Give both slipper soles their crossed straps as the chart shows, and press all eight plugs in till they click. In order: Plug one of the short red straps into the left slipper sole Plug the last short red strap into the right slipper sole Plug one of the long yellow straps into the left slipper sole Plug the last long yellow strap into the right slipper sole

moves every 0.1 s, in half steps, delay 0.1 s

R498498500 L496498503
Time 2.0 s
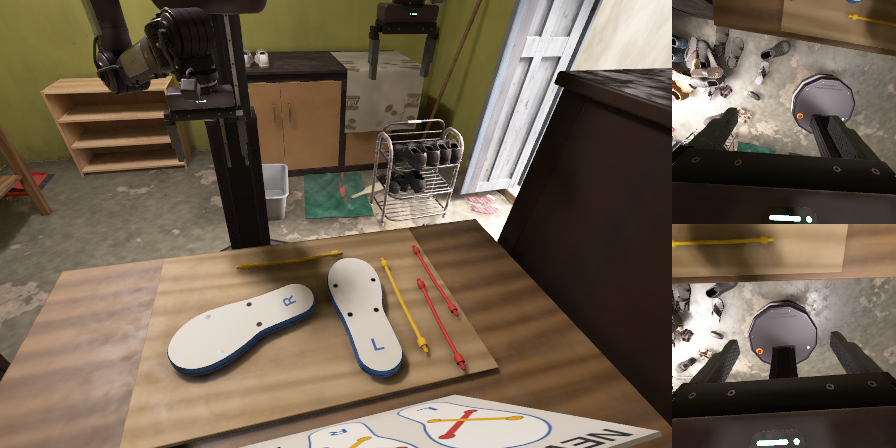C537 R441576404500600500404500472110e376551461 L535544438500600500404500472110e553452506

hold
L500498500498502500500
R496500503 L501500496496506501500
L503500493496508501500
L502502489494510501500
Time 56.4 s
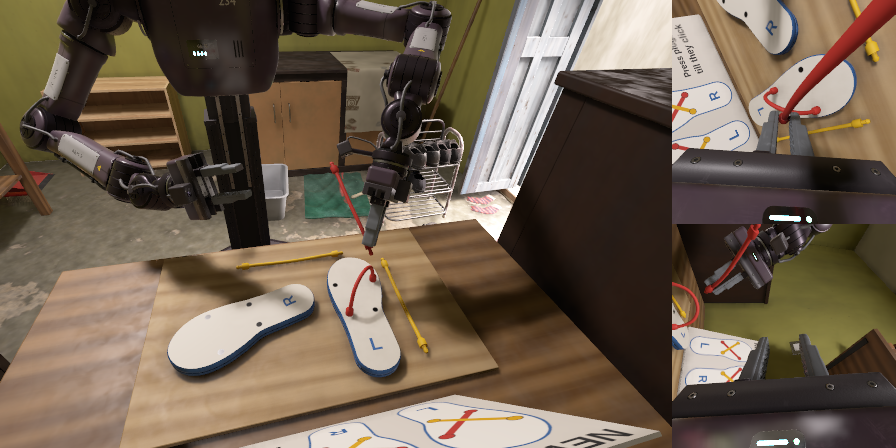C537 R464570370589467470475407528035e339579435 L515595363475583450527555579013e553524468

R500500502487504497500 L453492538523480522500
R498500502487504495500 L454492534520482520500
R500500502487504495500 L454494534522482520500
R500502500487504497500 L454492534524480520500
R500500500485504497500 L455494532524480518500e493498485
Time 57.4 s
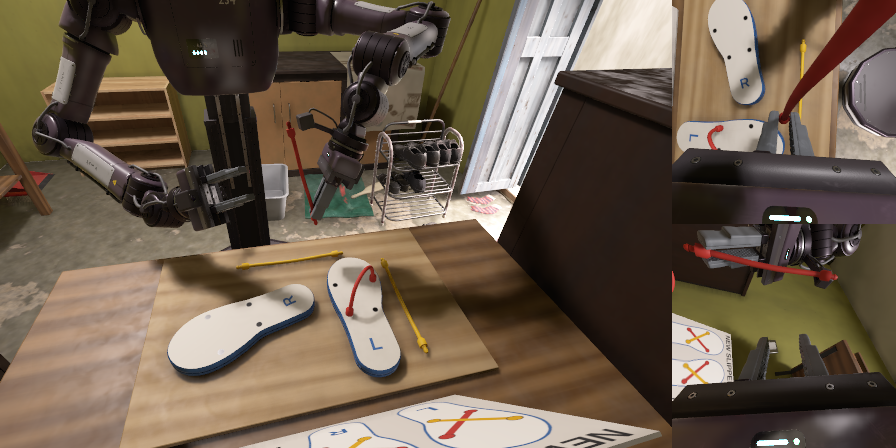C537 R465570369584452473471420553035e345581434 L490593379460588476476515596013e550525463

R502498502487504497500 L463498520525480511500
R502498500487504497500 L465500519527480511500
R502496500487506495500 L465500517527480511500
R504496499487506495500 L464500515526480509500
R504498501487506497500 L468502515528480507500
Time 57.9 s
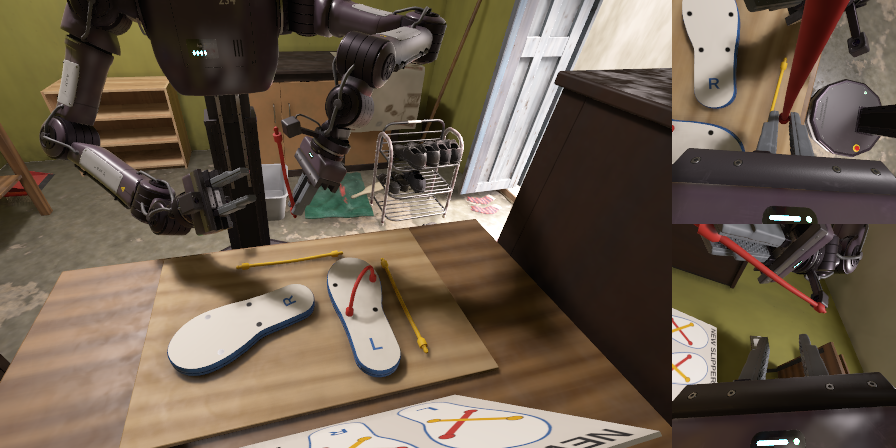C537 R467570369580446476471429564035e350583433 L480593383454588490457488590013e546527456

R502498500487506497500 L472502514528480507500
R502496500489506496500 L476500511524480505500e485494477
R504494501489506494500 L477500509522484506500e485486478
R504494501489506494500 L481500508519486504500e486488480
R504496499489504496500 L483502508515488501500e488490480
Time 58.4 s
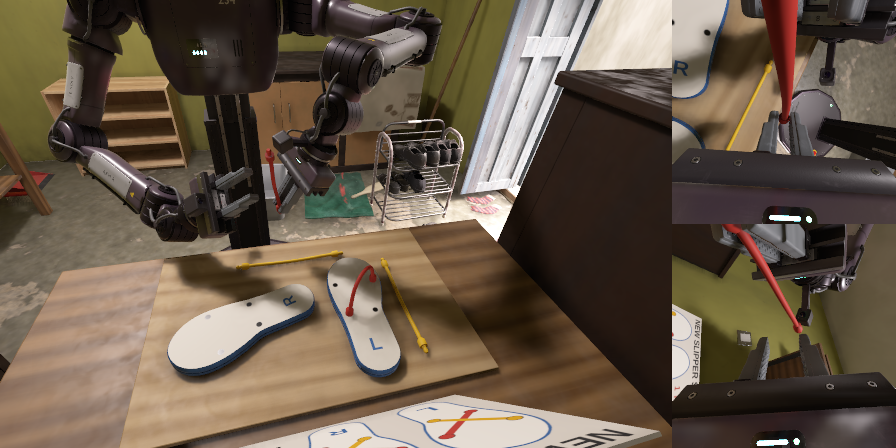C537 R468569368576439478472438573035e354584432 L474594386450586502444466575013e543526450

R506496499491502498500 L489500504510492500500e489492488
R506492501496502499500 L493500504506496501500e492494489
Le496494491
hold
L498498502500500500500
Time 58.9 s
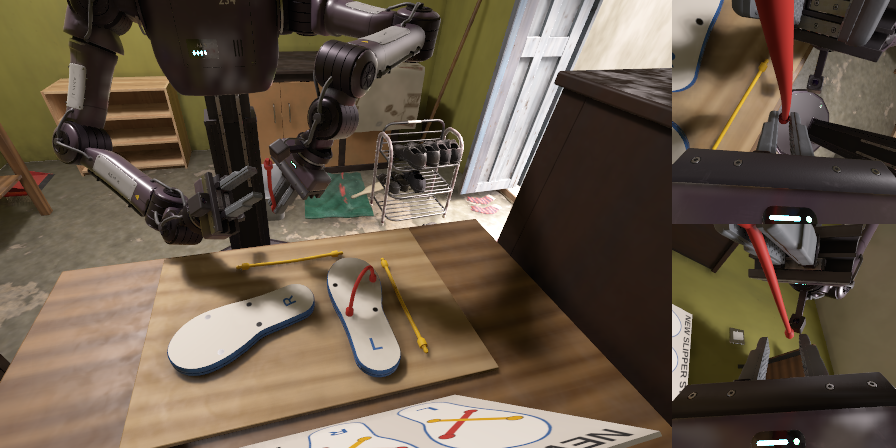C537 R469569368576438479473441576035e356585431 L472594386449586505441462571013e542524449

L498498502
hold
hold
hold
R514482499497502496500
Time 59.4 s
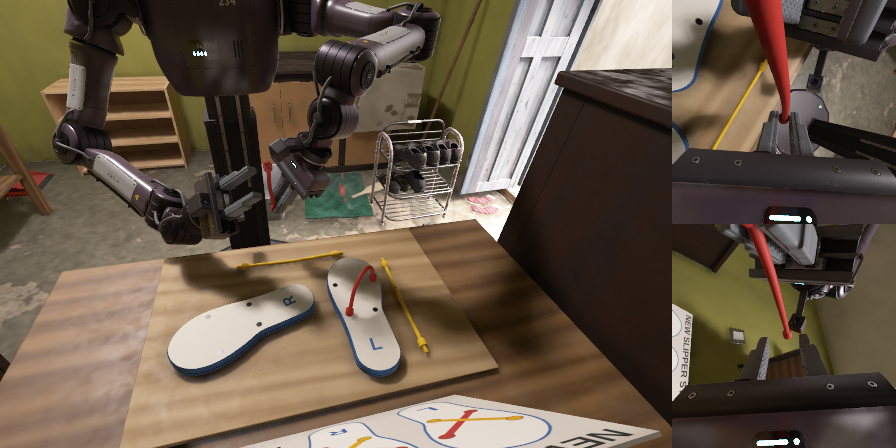C537 R469569368576438479473441576035e356584431 L472594386449586505441461571013e542524449

R530466496494504493495
R531466494
R525474495500502500490
R518480496
R510486500
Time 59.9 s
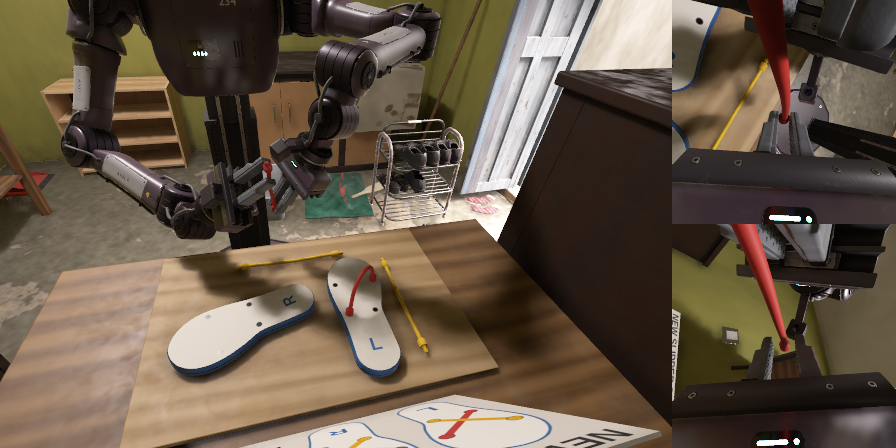C537 R477561366573435479473443578025e362584428 L472594386449586505441461571013e542524449

hold
hold
R498498500500500500474
hold
hold
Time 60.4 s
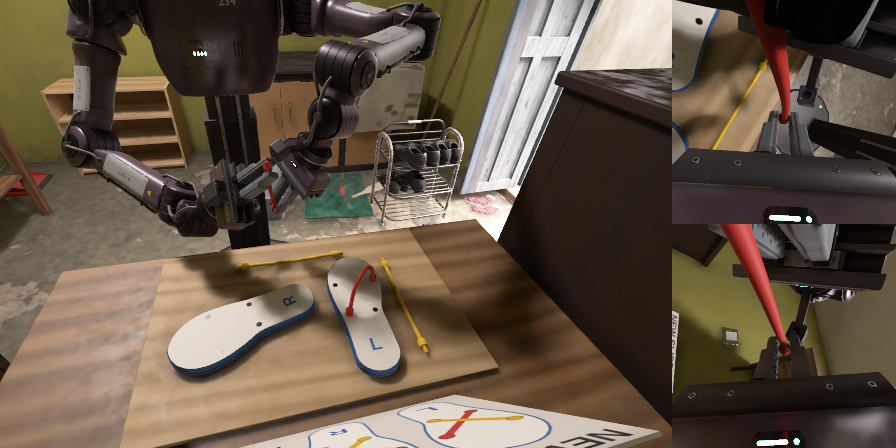C537 R477561366573436479473443578012e363584428 L472594386449586505441461571013e542524449

hold
R498500500
R497506495511494504500 L493502497498502500500
R497512486522488508500 L489506494496504501500
R496518480528486509500 L488508492494504501500
R496520478531486510500 L486508491494504501500
R496518480531486510500 L486506491494506501500
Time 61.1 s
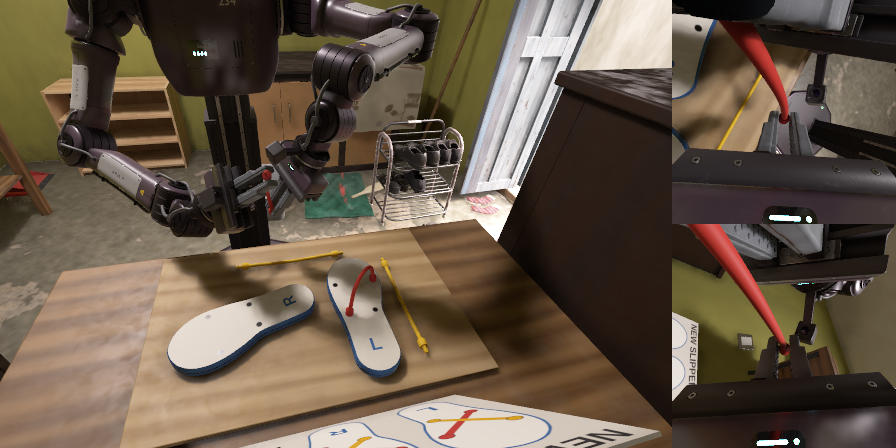C537 R477564362579444475470429564012e359583428 L471596384449586503443463574013e540525447

R496516480531488510500 L488506490492506500500
R496518480533488510500 L490506490492504500500
R496520480535488509500 L487506488494504501500
R494520479533490510500 L489506488494506501500
R494520479533492510500 L489504486494506499500
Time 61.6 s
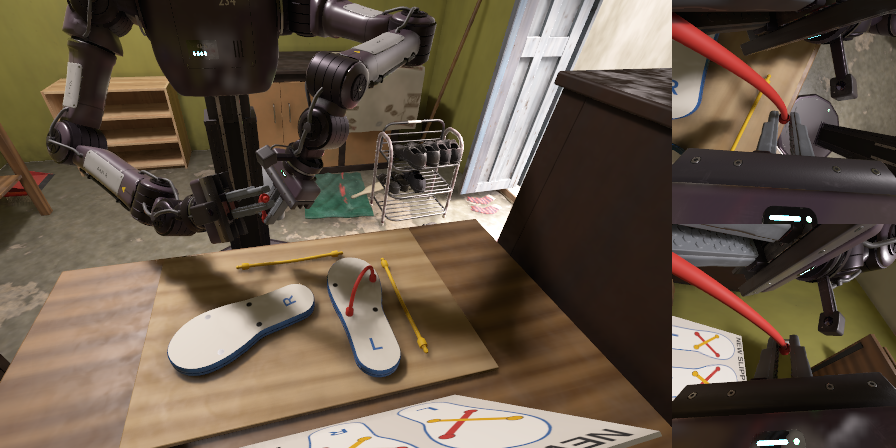C537 R476570356587461470472411535012e355582426 L467598381448586501447467579013e538526445

R494520479535492509500 L489504486494504499500
R494520479535492509500 L489504486492504502500
R494520479534494507500 L491504486492506502500
R494520479534496507500 L492504483494506499500
R494522479535496509500 L491504484494506499500
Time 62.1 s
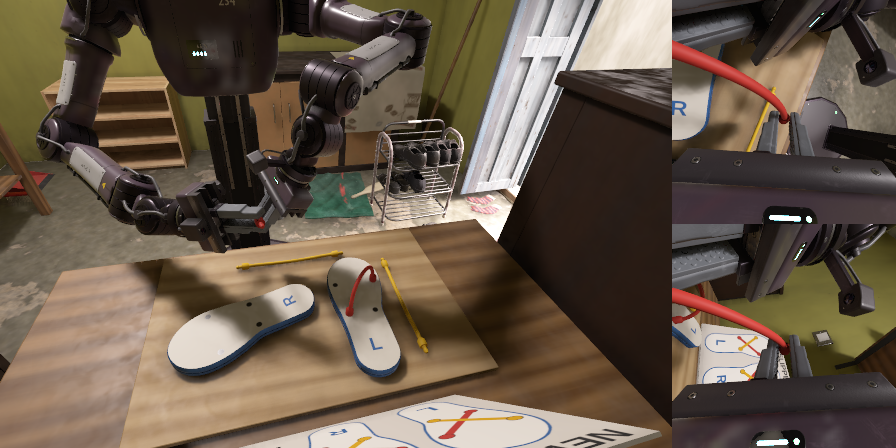C537 R475576349592479466478402502012e353580424 L465600376448585498452472583013e535527442

R491522477535496509500 L491504484494504501500
R491522477536498507500 L492504483494504501500
R492522479536500507500 L494504481494504499500
R492520481534500507500 L494502481492506500500
R492518481532500508500 L494502483492506502500
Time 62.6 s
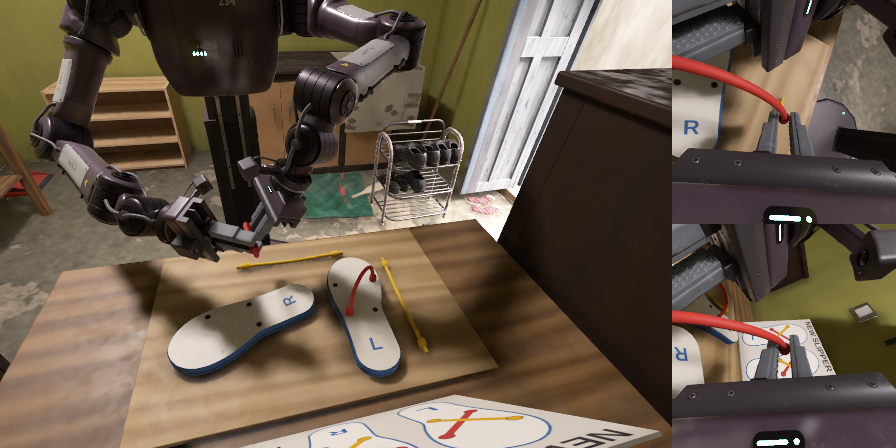C537 R472583342593500464487407465012e353578421 L463601370448585496457478587013e532527439

R492520481532500508500 L496502482494504501500
R491520484534502507500 L496502480494504499500
R491520484536504507500 L496502480494504499500
R491522484537504509500 L498502480492506500500
R491520484535506509500 L498502480492506500500
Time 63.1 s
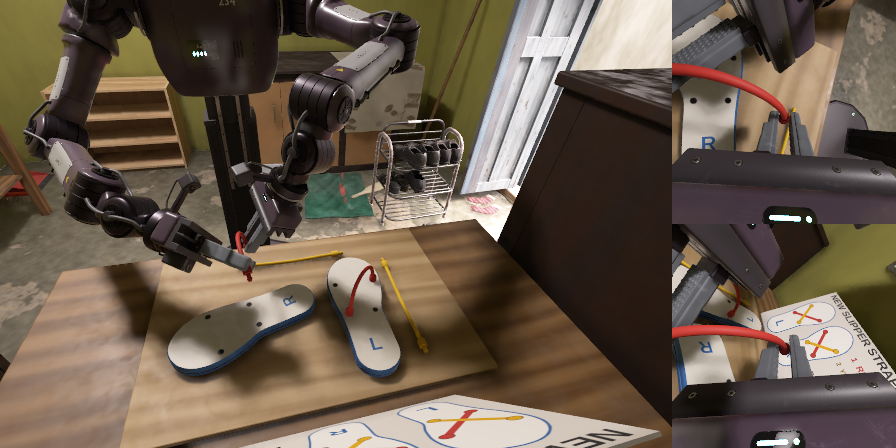C537 R470589336592519465492423437012e355575417 L462603364447585493461483591013e528527436

R491520484535506509500 L500502480494504499500
R491520486534508507500 L500502480494504501500
R491520486534508507500 L500502480494504501500
R489518488532508508500 L502504481492504500500
R489518488533510510500 L502502481492506500500
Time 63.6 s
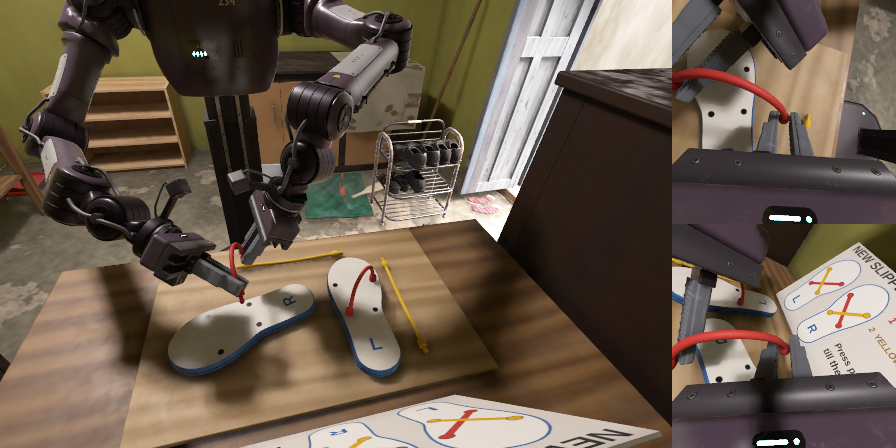C537 R468595332587536467491444417012e359572413 L462604358447584491465487593013e525527433

R490520490535512509500 L502502481494506499500
R490518492535512509500 L502502481494504499500
R489520494533512510500 L502504481494504499500
R489518494531514510500 L505506483492504500500
R489518496531516510500 L505506483492506500500
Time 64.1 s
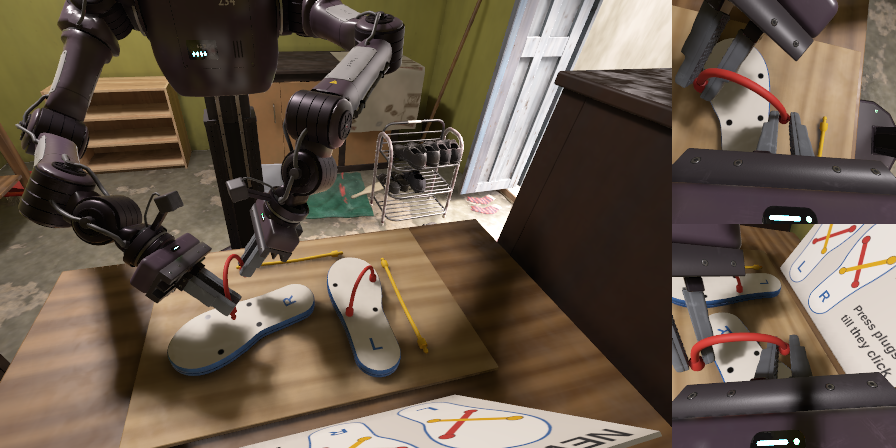C537 R465601328580553471485472405012e364568408 L463605352447584489469493595013e520527431

R489520496531516510500 L507508482494506499500
R489522496531516510500 L506510480494504499500
R489526498529516510500 L507514482494504499500
R492526500520512508500 L503518487494502501500
R496522501511506504500 L503520493496502501500
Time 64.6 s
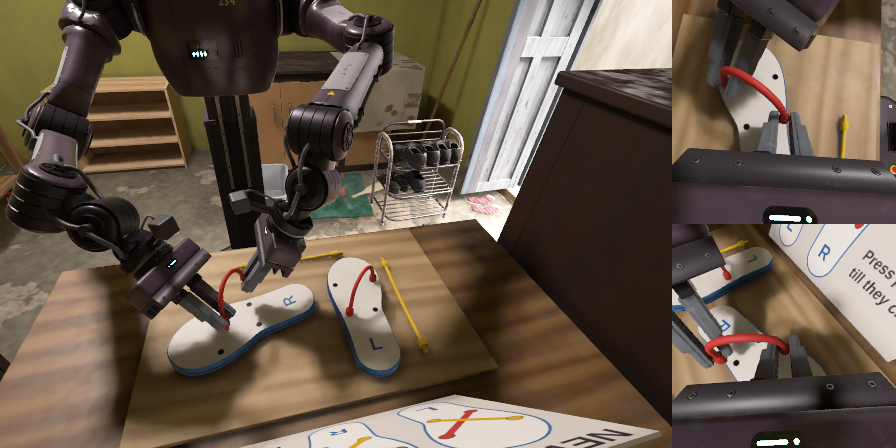C537 R462608327570568477471497404012e370565404 L465609346446583486474499597013e515529428

R496512503 L502512500
R498502502502502502500
hold
hold
hold
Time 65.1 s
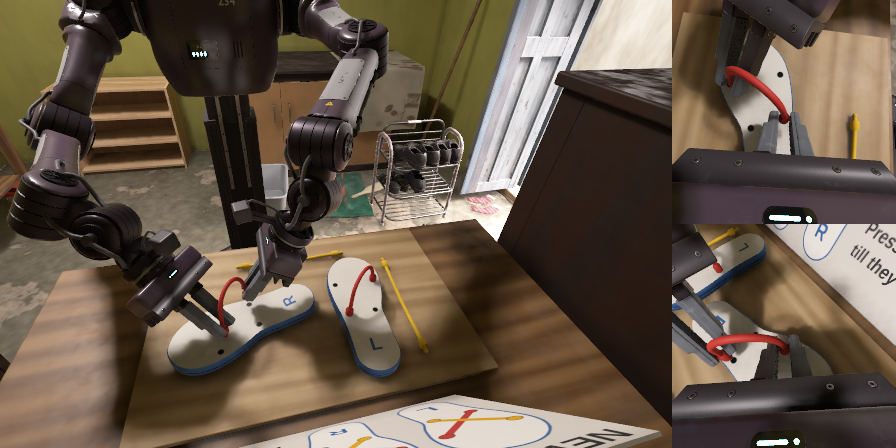C537 R461610326568570478469500405012e371565404 L465611345446583486475500597013e514529428

hold
hold
L501500506
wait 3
R501502504 L499502504500500502500
R501508504498500500500 L497506505501500504500
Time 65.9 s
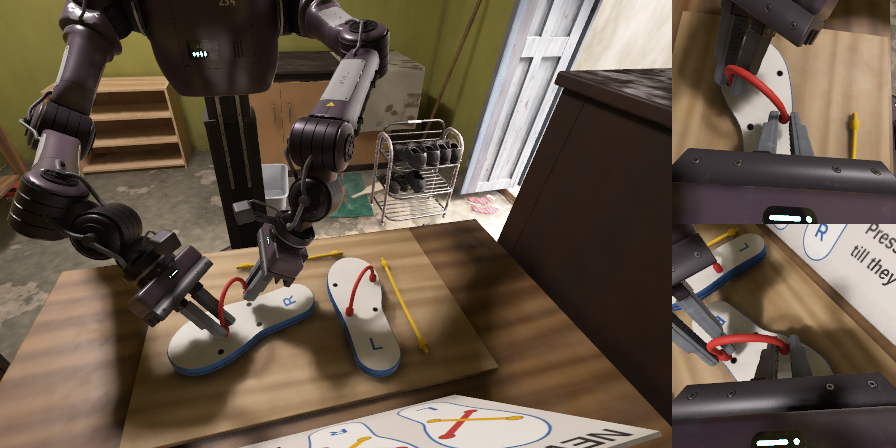C537 R461610326568570478469500405012e371565404 L465611345446583486475500597013e514530428

L497510505
L499510504
L501510504
L501510504
L501510504
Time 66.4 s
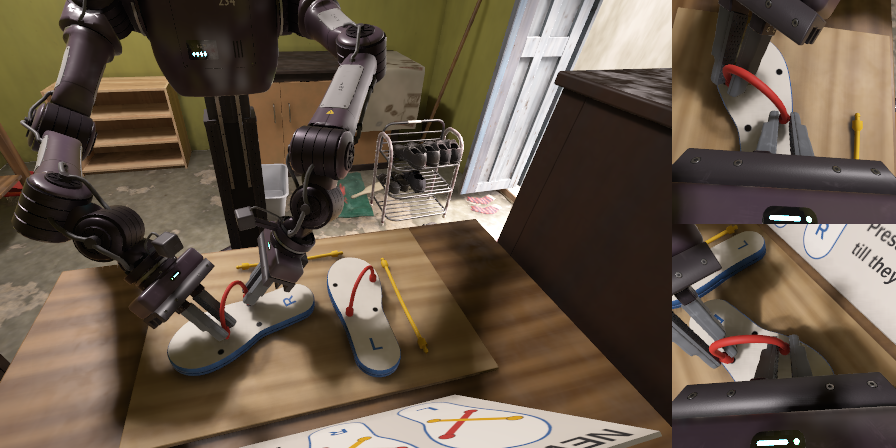C537 R462612326568570477469499405012e371565404 L465615345445582486475499597013e513532428

L499512504
R498498498 L499516504
R498498492 L499520504
R498500488 L501524504
R495500487 L501528506
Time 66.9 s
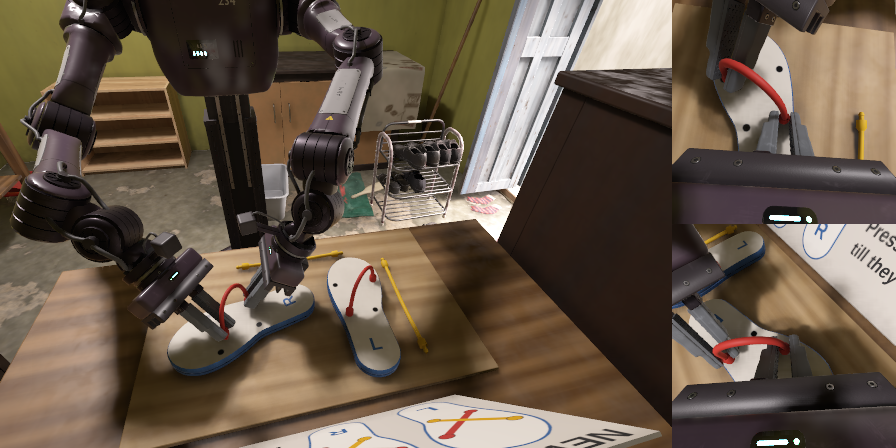C537 R461611325568570477469499405012e372564403 L465616345444582486475499597013e511533427

R495500485 L501528506
R495500485 L501520506
R496498489 L501510506
L501502506
R500498498 L501500506
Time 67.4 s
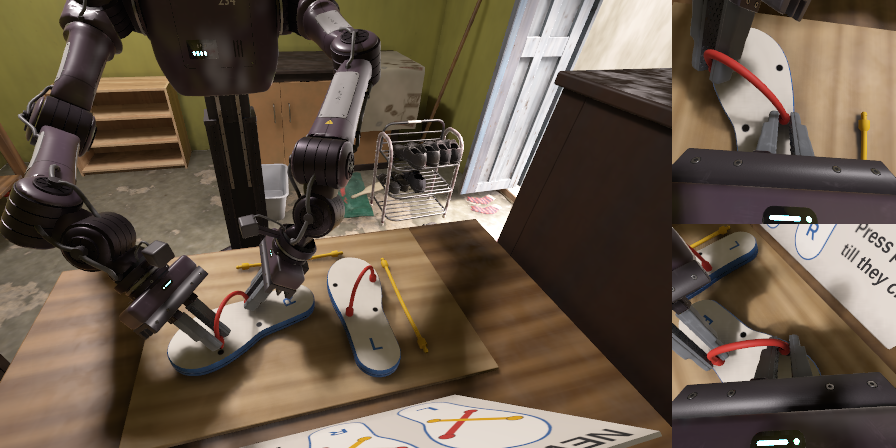C537 R460612322568570477469499405013e374562401 L465617345444582486475499597013e511533427

hold
hold
hold
R496500503
R496504503
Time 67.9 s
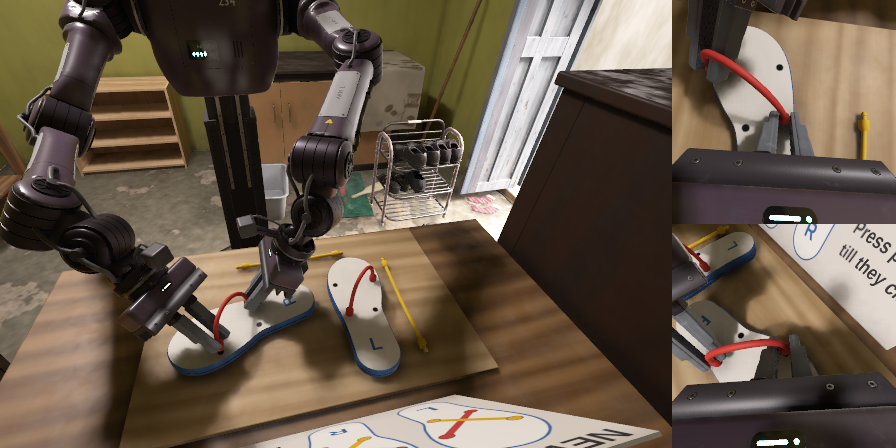C537 R460612321568570477469499405013e373562401 L465617345444582486475499597013e512533427

R496508503
R499510504
R501510504
R501512504
R499516504
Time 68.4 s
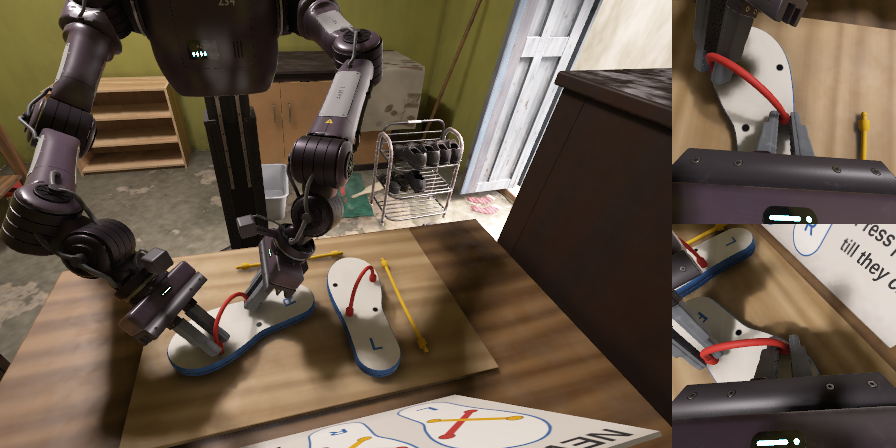C537 R460614321568569477469499405013e374562402 L465617345445582486475499597013e512533427

R499522504
R498524502
R498528502
R499528504503500504500
R499520504
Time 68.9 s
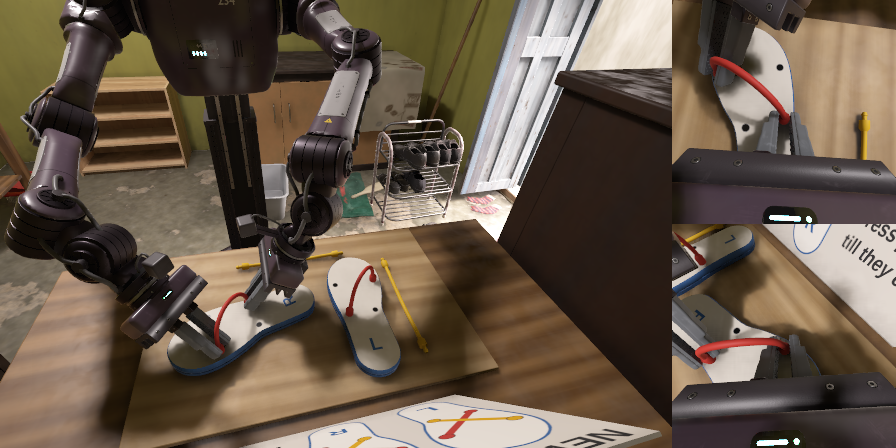C537 R460616321569569477470499405013e375562402 L465617345445582486474500597013e511533427

R499510504
R499500504
hold
R499498504
hold
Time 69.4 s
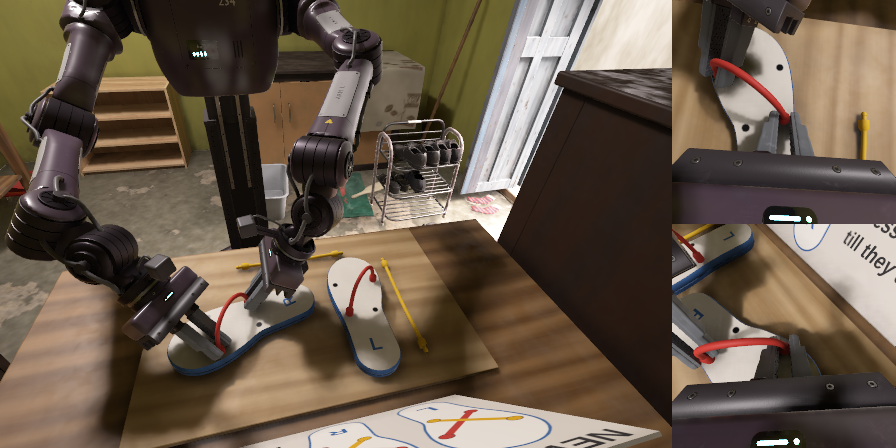C537 R460616321568570478469499405012e375562401 L465617345444582486475499597013e512533427

hold
R499498504500500500514 L501500506502500500514
R499498504500500500513 L501500506502500500513
hold
hold
hold
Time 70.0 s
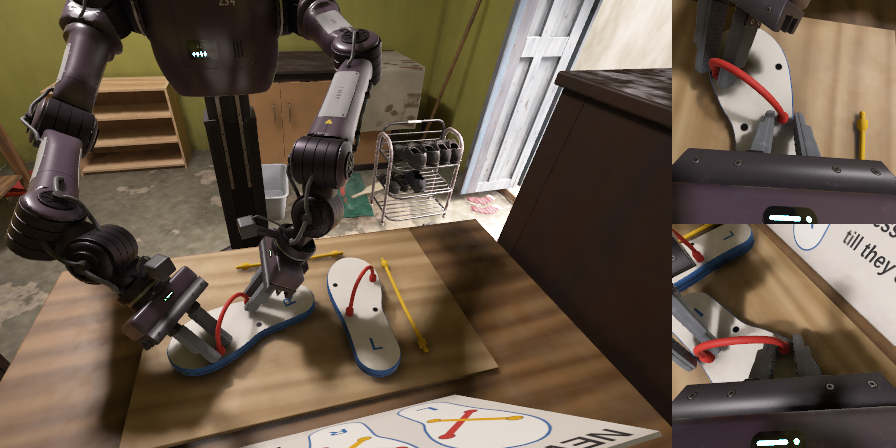C537 R460616321568570478469499405025e374562402 L465617346444582487475498597026e511533427

hold
R491490506 L509488504
R472474512 L524470507
R461462520496496501500 L535454511496500501500e537470511
R467456527488486502500 L540450514492504502500e542470518
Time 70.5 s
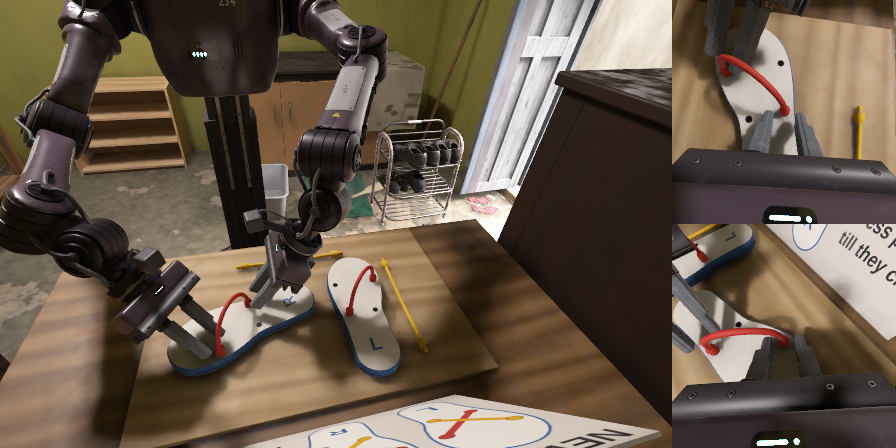C537 R455612323568570478470498404025e368563403 L469612346445582486475499597026e517529429

R481462528483476506500 L537458513491506504500
R497474523481472506500 L528472509489506504500
R508482517478472504500 L521480504489506504500
R510484518478472504500 L517484505488506502500
R510484520478472504505 L515482505486506503510
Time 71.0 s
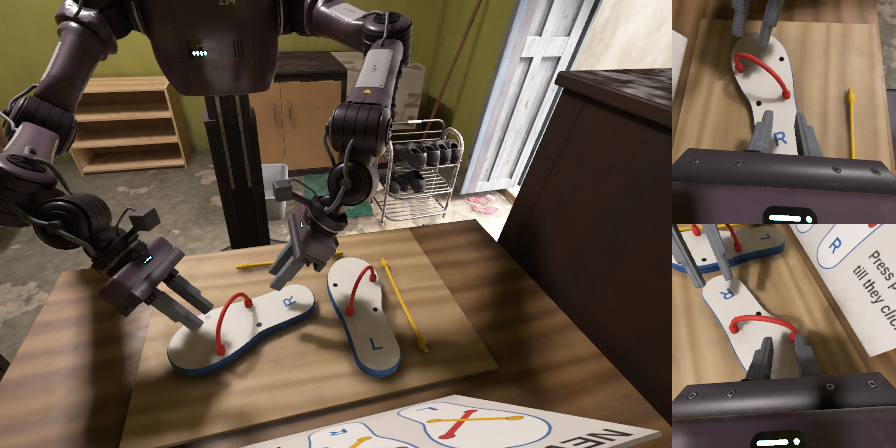C537 R454605329570569482495479402025e362562403 L477605348441579481480509598026e527526435

R513484522476472505500 L515482505487506505500
R515486523476472505500 L518484507489506504500
R517486523478472504500 L519482504488506502500
R517486523478472502497 L519482504486506503500
R519486525476472503500 L519482504486506503500
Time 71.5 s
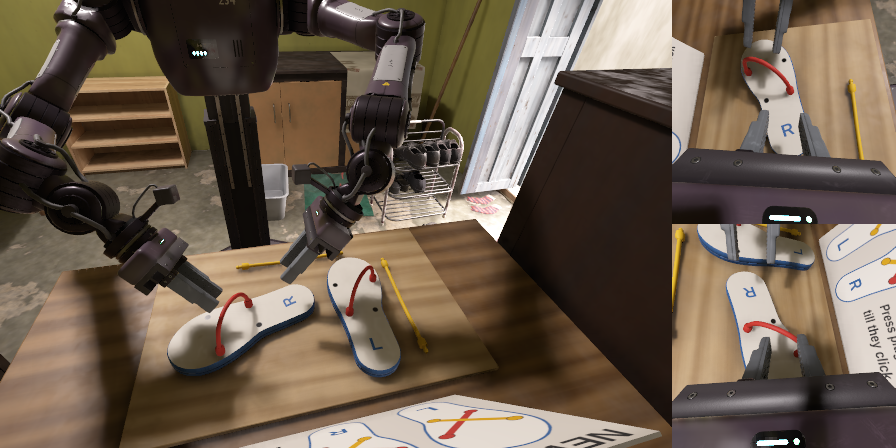C537 R458601335572568486522458412030e361560402 L482600348438574475486521597036e534526441

R519486525476474503500 L519482504488506502500
R520486527478474502500 L519480504488506502500
R520488527478472502500 L521482504486506503500
R524490528478472502500 L521480504486506503500
R524490528478472500500 L522482506488504502500
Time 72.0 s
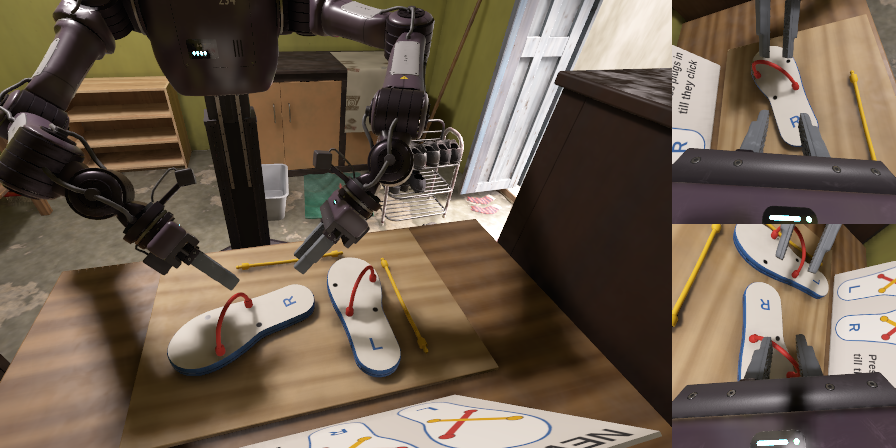C537 R464598341573567490545442432027e361559401 L488595349434569470491532594036e539525446

R524490528476474501500 L522480506488504502500
R524492528476474501500 L520480506486506503500
R524494530476472501500 L521480504486506503500
R524494530476474501500 L521480504488506502500
R524494530478474500500 L521478504488504500500
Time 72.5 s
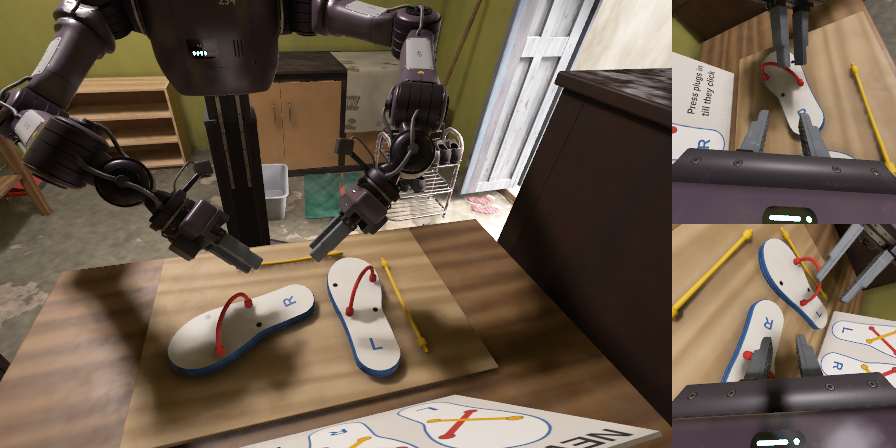C537 R471597349575566494559429461027e362558401 L495590349431564465494543590036e543524451

R524496530477472499500 L522478506486504501500
R524496528475474499500 L522478506486504503500
R524498528475474499500 L520480506486504503500
R524498528475474499500 L520480506486506501500
R524500528477474499500 L522480506486506501500
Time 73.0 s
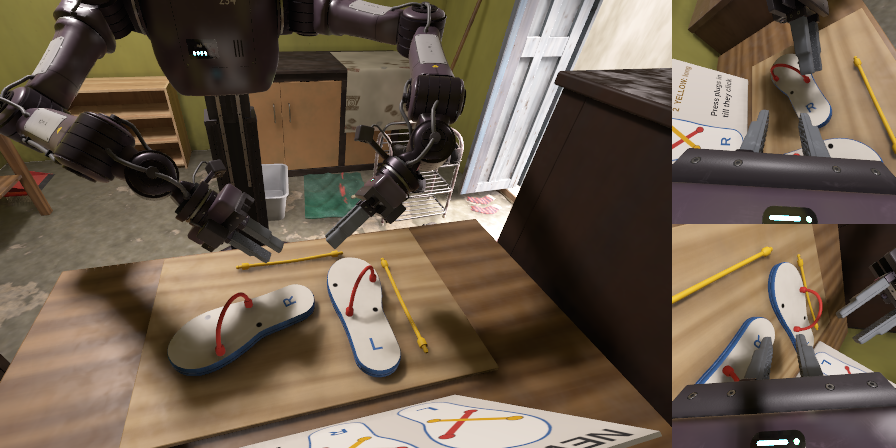C537 R479596357576565499565424498027e364557400 L502584351429557460498556583036e547524456

R524500528477474499500 L520478506488504502500
R524502528475474499500 L520478506488504502500
R524504528475474497500 L520478506486504501500
R522504526475474497500 L520480506486504501500
R520504527475474497500 L518480507486504501500
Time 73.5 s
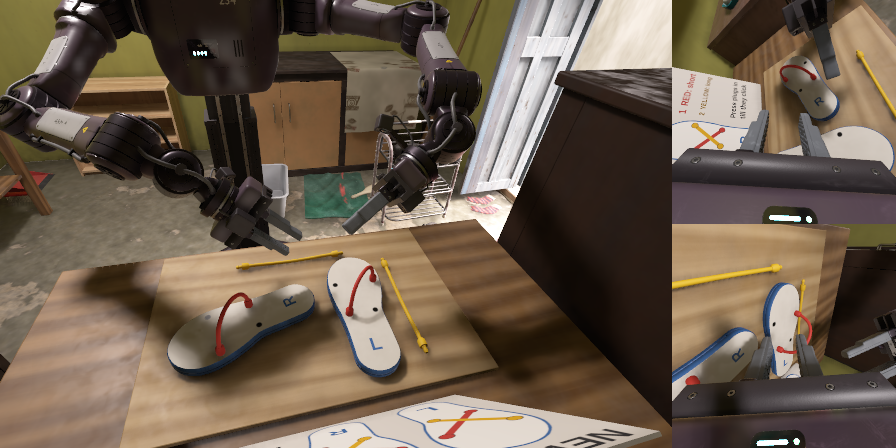C537 R485598364577564503560426529027e367557399 L507579352426551456500565576036e549523461

R522504526475476497500 L518480507486504501500
R522508526477476497500 L516480507486504501500
R519508525477474497500 L516480507486504501500
R517508523474474495500 L518480507486504501500
R517508523474474495500 L516480507488504500500
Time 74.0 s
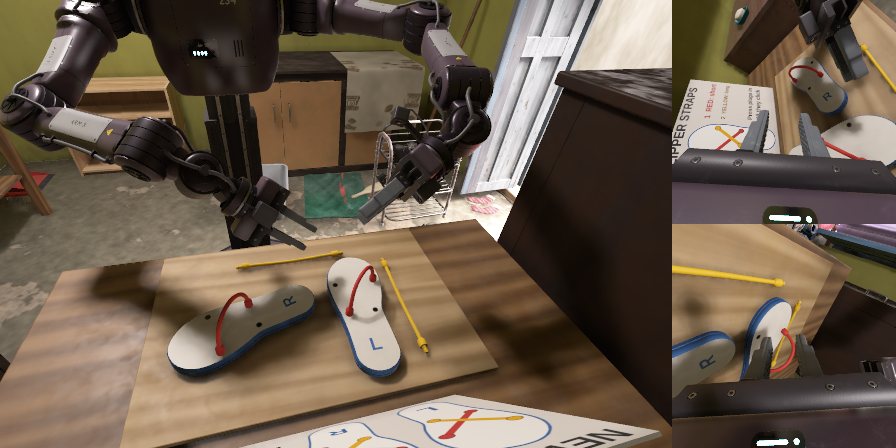C537 R492600370578562507546434560027e370556398 L513574353424545452502575566036e551523465

R517510523474476495500 L516480507488502500500
R517510521474476495500 L515480505486502501500
R515512522474474495500 L514482507486504501500
R514512520474476495500 L514484507486504501500
R514512520476476495500 L511484506486502501500
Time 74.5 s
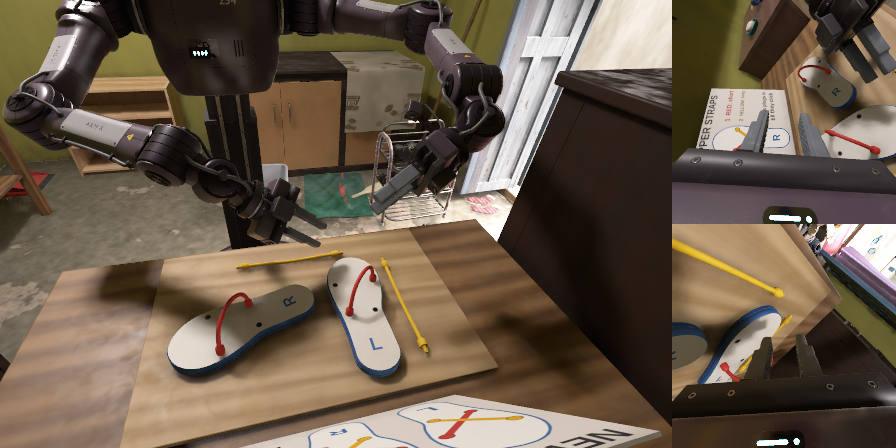C537 R497604376579561511526451583027e373555398 L518569355423538449504583556036e553524469

R514510518476476493500 L509484506486502501500
R509512516474476493500 L512484508486504501500
R507512515474476493500 L511486506486504501500
R509512514474476493500 L507486507486502501500
R509512514474476493500 L507488507486502501500
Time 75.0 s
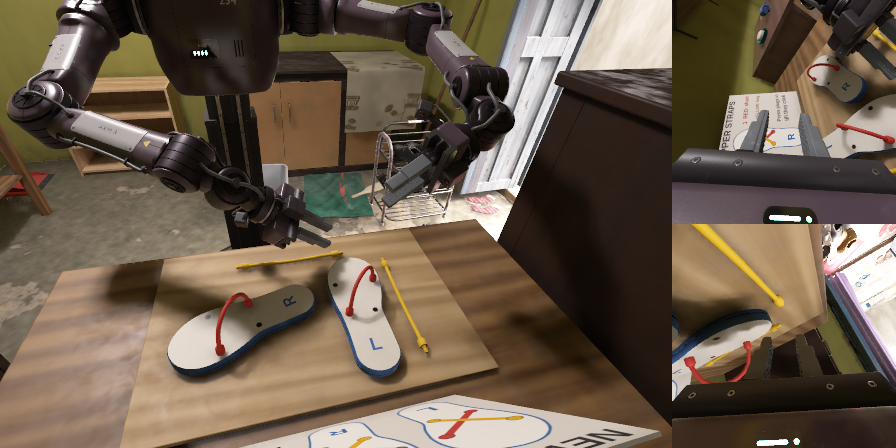C537 R501607380580559516502472596027e376554397 L522566356421530447505590544036e554525472

R509512513474476493500 L507488507486502501500
R506514509476476493500 L507488505486502501500
R504516509476478493500 L505490505484502501500
R504516509478480492500 L503490504482502500500
R504516509484484493500 L501492506484502499500
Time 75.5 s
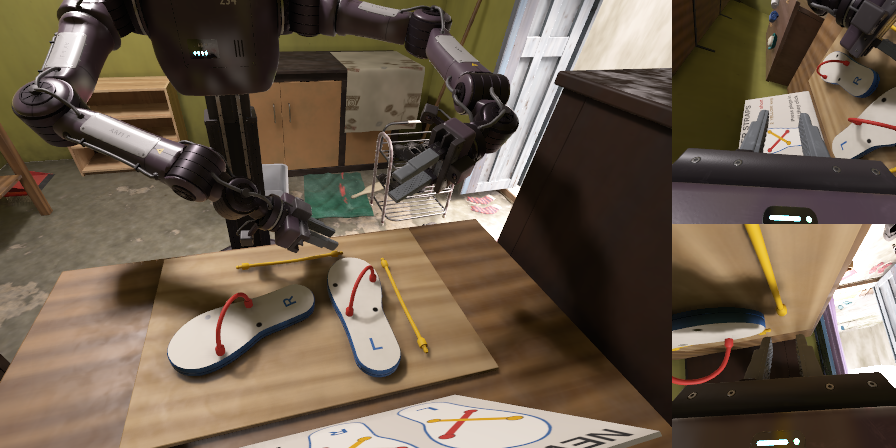C537 R503612383580557520479495598027e379553396 L524563357420522444505595530036e554527474

R501512506491492496500 L501494504488502500500
R498504502496498499500
hold
L496496503
R496498503
R496508503
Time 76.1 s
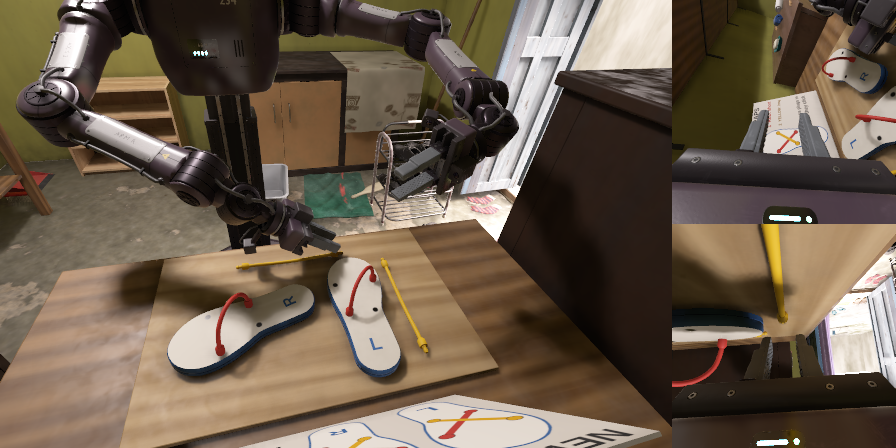C537 R504614383580557520476500597027e380553396 L524563357419519444505597525036e554528475

R496524503500502500500
R496532503500504500494
R496528503
R496520503
R496514501500500500504
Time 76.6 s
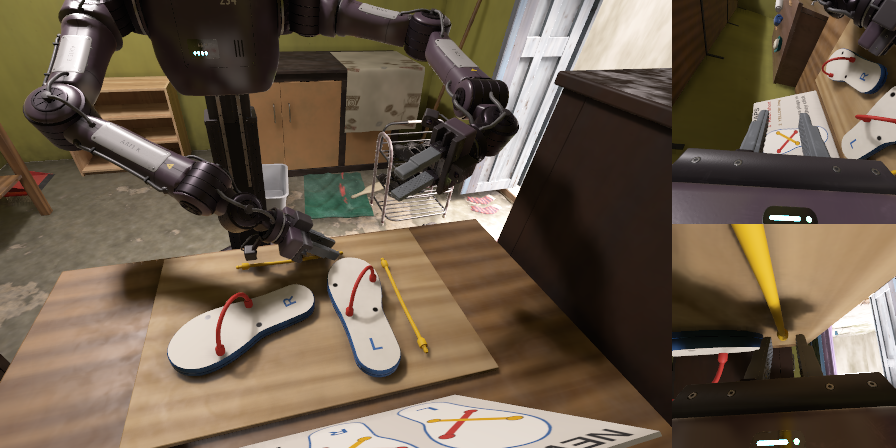C537 R503621383580557519477500597027e381556398 L525563357419519444505597525036e554528475

R498508500
hold
hold
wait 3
R495502503
R495500503500498500478
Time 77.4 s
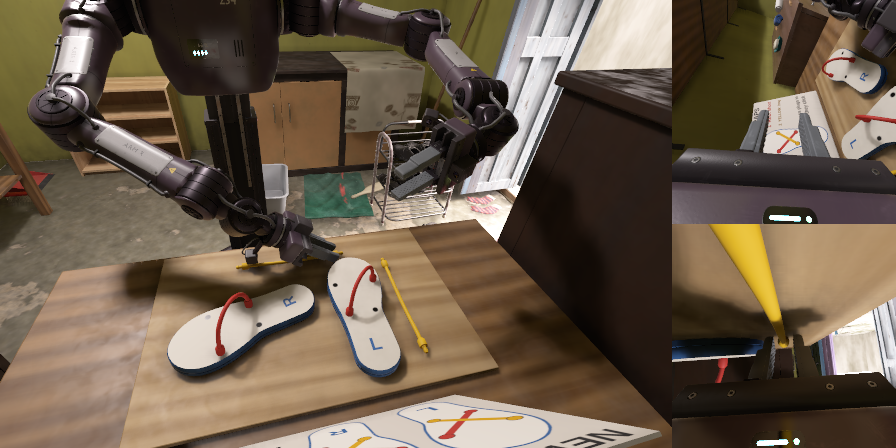C537 R503622383580556519477500597021e381556398 L525563357419519444505597525036e554528474

R496500503
hold
hold
hold
hold
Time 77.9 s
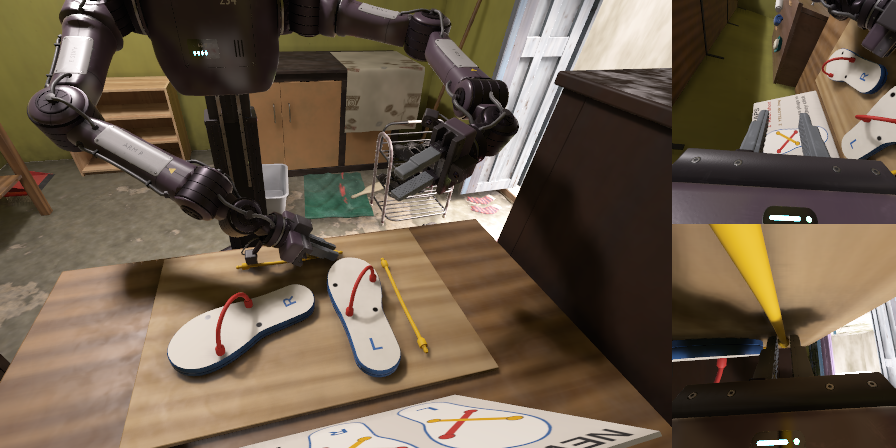C537 R503622383580556520476500597012e381556398 L525563357419519444505597525036e554528474

R496496501500500502500 L498498500498500500500
R494478501505504503500 L496500501492500500500
R494458501511508504500 L494500501484502499500
R490454500520512506500 L494500501480502500500
R490458500526518509500 L492500502480500500500
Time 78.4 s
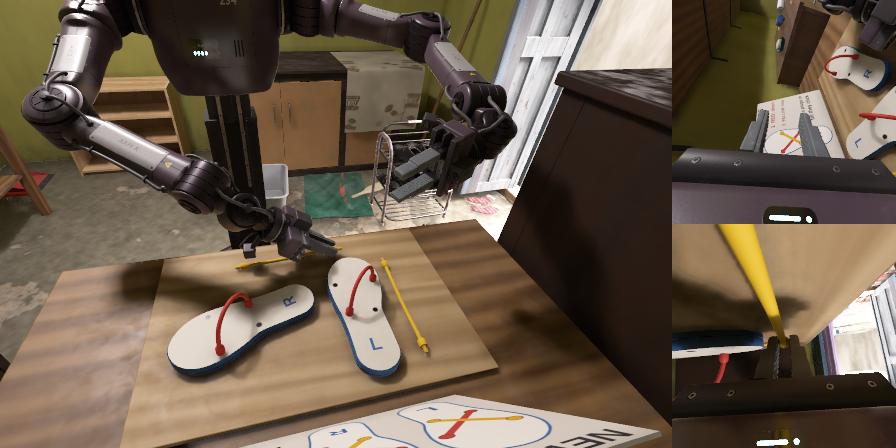C537 R503616383580557520481493598012e379554397 L524563357419514444505599516036e554531475

R489466498529520510500 L492502502482500502500
R490472500526520509500 L494502501484500501500
R490474500526520509500 L494502499486500501500
R490478500529520510500 L492500500486500501500
R490480500529522510500 L492500500486500501500
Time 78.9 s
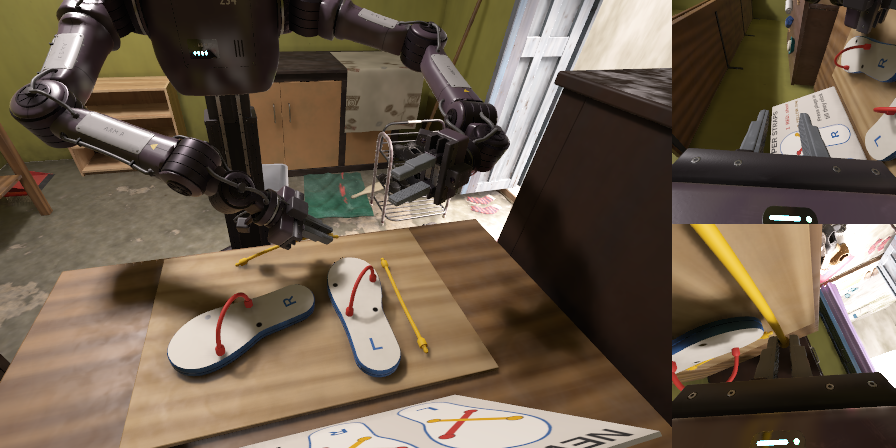C537 R500608383578560520501466594012e377553397 L523564356419504442505600500036e553535475

R490480500527522511500e503506504 L494502501488500500500
R489480498526520509500 L494500501488500500500
R491482498526520509500 L492500500487500498500
R491484498527522511500 L492500500490500500500
R492484500527522511500 L492500500490500500500
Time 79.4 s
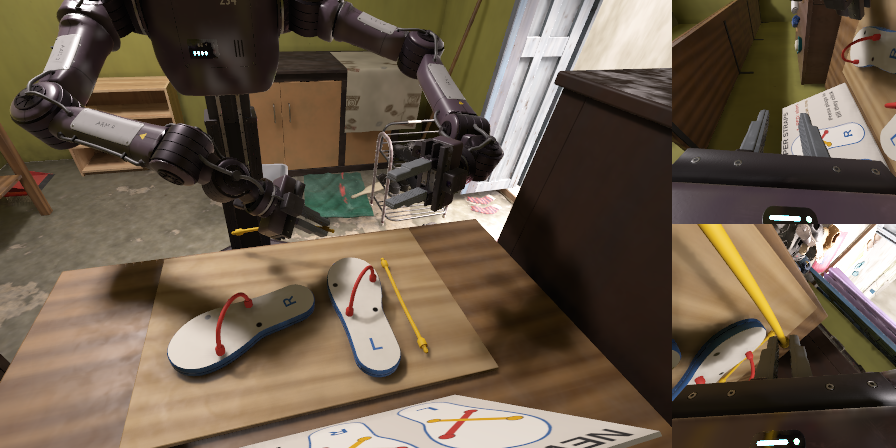C537 R498603382576562520525445579012e376554397 L522565356418497442505599488036e552539474

R491484498524522509500 L492502500488500500500
R491484498524520509500 L490502500488500500500
R491484496526522509500 L490502500488498500500
R493484495526524509500 L492500500488498500500
R493488497527522511500 L492500500488500500500
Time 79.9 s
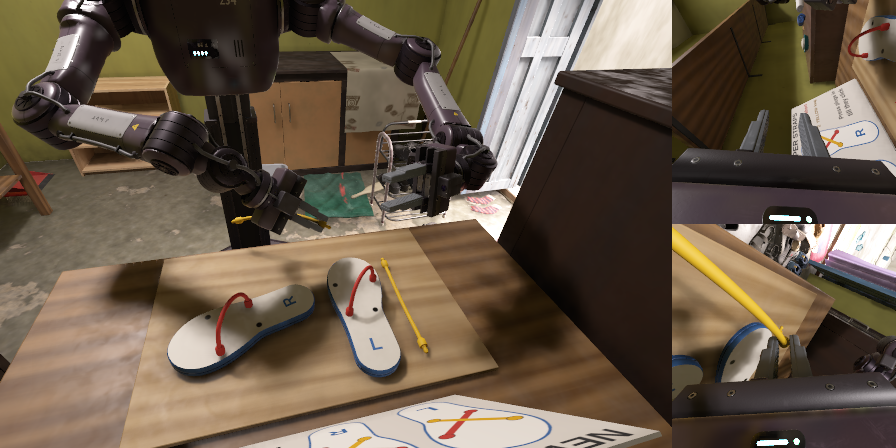C537 R496599380574565520548430553012e376555397 L520566355419490442505597476036e550543473

R493488495527522511500 L491500498488500500500
R493488495524522509500 L489502498488498500500
R495490495524522509500 L490502500488498500500
R495490495525524511500 L490500500488500500500
R494490493525524511500 L491500498488500500500
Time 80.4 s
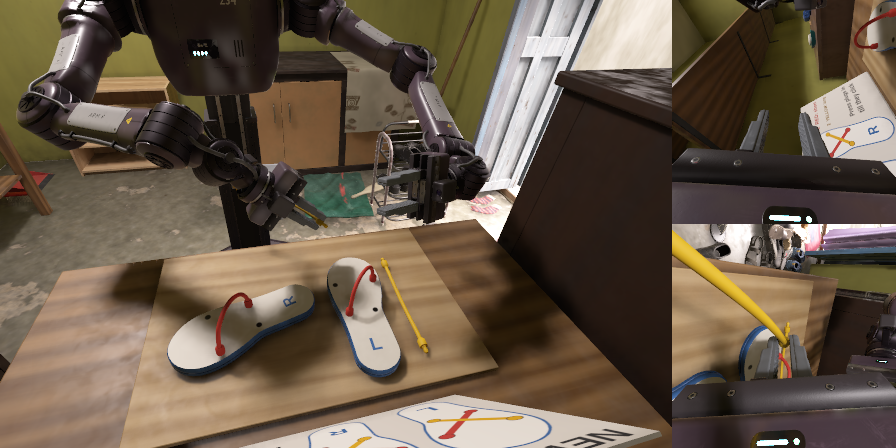C537 R495597379572567520562426525012e379555397 L518566354419483443504594466036e548547470

R495492495524522509500 L491502498490498500500
R495494495524522509500 L490502500490498500500
R495496495524524509500 L490500500487498498500
R496494493524524509500 L487500498488498500500
R496496493524524509500 L489500498488498500500
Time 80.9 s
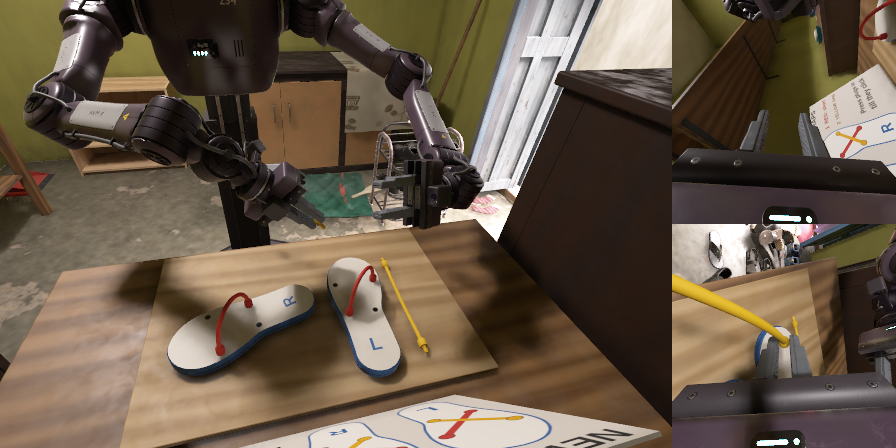C537 R495595376569569520572431489012e382554397 L516567353420477445505589455036e545551468

R498496492522524510500 L492500500488498500500
R499498494522524510500 L490500500488498500500
R498498492525524511500 L489502498488498500500
R497500495525524511500 L489500498488498500500
R499500494522524510500 L489500498490498500500
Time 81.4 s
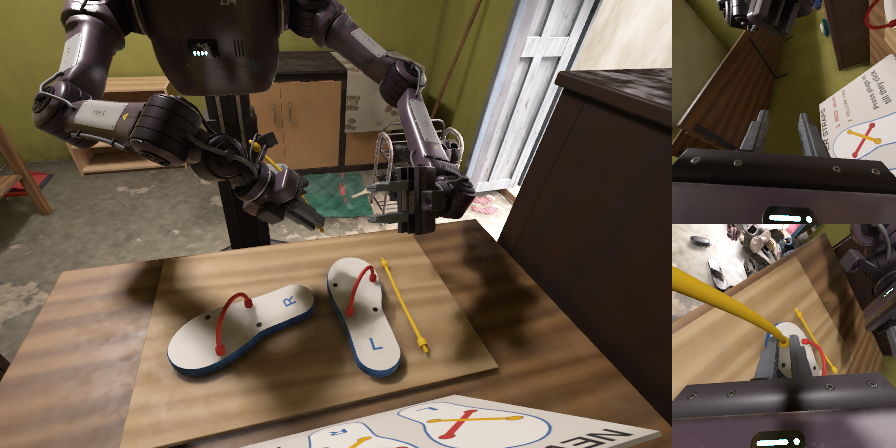C537 R495595374567572521572445457012e386553398 L514568352421470446506583445036e541555466

R498500492522526510500 L489500498490498500500
R500500492522526510500 L489498498488498500500
R500502492522524510500 L488498500488498500500
R500502492522524510500 L490500500490498500500
R501504494522526510500 L489498498488498500500
